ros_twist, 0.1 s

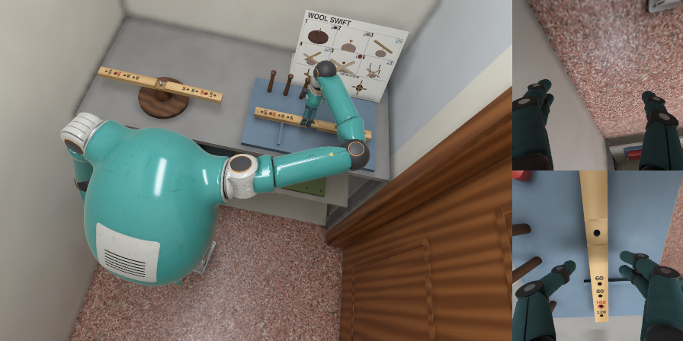R 501 -378 893, 0 0 -100, -99 -12 0, 64, tips 0 -41 145, 12 40 147, -12 40 147. L -166 299 233, -27 -2 -96, -18 -98 7, 126, tips 0 75 145, 12 -74 147, -12 -74 147. Base. Camera -283 -289 1873, 44 3 -90, 29 -95 11

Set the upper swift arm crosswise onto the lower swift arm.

right_twist: {linear: {x: -0.005, y: 0.007, z: -0.088}, angular: {x: 0.00, y: 0.00, z: 0.00}}
right_gripper: {position: 0.053}
right_thumb: {thumb_x: 0.000, thumb_y: 0.000, thumb_z: 0.000}
right_index: {index_x: 0.000, index_y: 0.000, index_z: 0.000}
right_middle: {middle_x: 0.000, middle_y: 0.000, middle_z: 0.000}
left_twist: {linear: {x: 0.000, y: 0.000, z: 0.000}, angular: {x: 0.00, y: 0.00, z: 0.00}}
left_gripper: {position: 0.126}
left_thumb: {thumb_x: 0.000, thumb_y: 0.000, thumb_z: 0.000}
left_index: {index_x: 0.000, index_y: 0.000, index_z: 0.000}
left_middle: {middle_x: 0.000, middle_y: 0.000, middle_z: 0.000}
cmd_vel: {linear: {x: 0.000, y: 0.000}, angular: {z: 0.00}}
